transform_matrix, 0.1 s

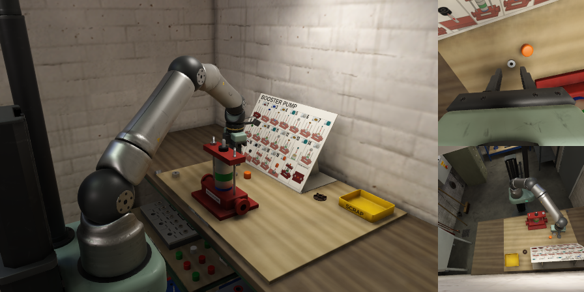R 593 331 75, 0 0 -100, -16 -99 0, 40. Base. Camera -92 -689 597, 48 80 -35, 85 -52 -1
matrix: 0.987 -0.162 0.003 0.593 -0.162 -0.987 -0.004 0.331 0.003 0.003 -1.000 0.075; gripper: 0.040
base: 0.000 0.000 0.000

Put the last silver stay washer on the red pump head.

matrix: 0.987 -0.162 0.003 0.593 -0.162 -0.987 -0.003 0.331 0.003 0.003 -1.000 0.072
